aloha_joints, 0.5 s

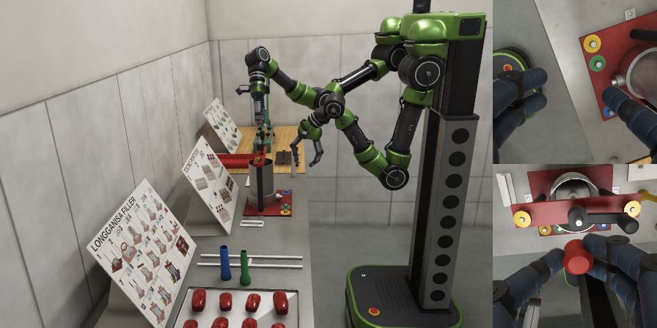R joints -27 61 71 35 -109 136, 640 121 1171, -1 -5 -100, 0 -100 5, 13, tips 0 -15 145, 12 15 147, -12 15 147. L joints 5 5 143 17 -100 160, 469 222 1036, 17 3 -98, 90 -40 15, 46, tips 0 32 145, 12 -31 147, -12 -31 147. Torso joints 607. Base. Camera 527 1642 1567, 11 -93 -36, -99 -9 -5
[0.079, 0.084, 2.488, 0.302, -1.753, 2.796, 0.36, 0.000, 0.032, 0.145, 0.012, -0.031, 0.147, -0.012, -0.031, 0.147, -0.466, 1.064, 1.230, 0.610, -1.905, 2.367, 0.10, 0.000, -0.015, 0.145, 0.012, 0.015, 0.147, -0.012, 0.015, 0.147, 0.607, 0.000, 0.000, 0.000]

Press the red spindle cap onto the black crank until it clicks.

[0.080, 0.082, 2.491, 0.304, -1.753, 2.797, 0.37, 0.000, 0.032, 0.145, 0.012, -0.031, 0.147, -0.012, -0.032, 0.147, -0.467, 1.063, 1.235, 0.609, -1.908, 2.368, 0.00, 0.000, -0.006, 0.142, 0.012, 0.006, 0.143, -0.012, 0.004, 0.143, 0.607, -0.004, -0.001, -0.020]
